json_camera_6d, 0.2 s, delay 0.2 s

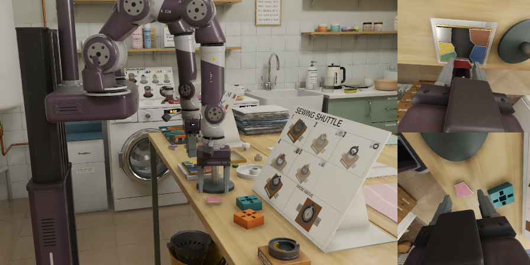R 43 161 1180, 1 98 21, 100 -1 -2, 63. L -26 68 1448, 2 98 22, 13 22 -97, 46. Base. Camera 461, -2 -98 -22
{"right": {"position": [0.043, 0.161, 1.180], "rotation": [0.013, -0.215, 0.977, 1.000, -0.008, -0.015], "gripper": 0.063}, "left": {"position": [-0.026, 0.068, 1.448], "rotation": [0.991, -0.050, 0.127, 0.134, 0.215, -0.967], "gripper": 0.046}, "base": [0.000, 0.000, 0.000]}

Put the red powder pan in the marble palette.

{"right": {"position": [0.043, 0.161, 1.180], "rotation": [0.013, -0.214, 0.977, 1.000, -0.008, -0.015], "gripper": 0.063}, "left": {"position": [-0.035, 0.091, 1.444], "rotation": [0.993, -0.047, 0.109, 0.117, 0.208, -0.971], "gripper": 0.036}, "base": [0.000, 0.000, 0.000]}
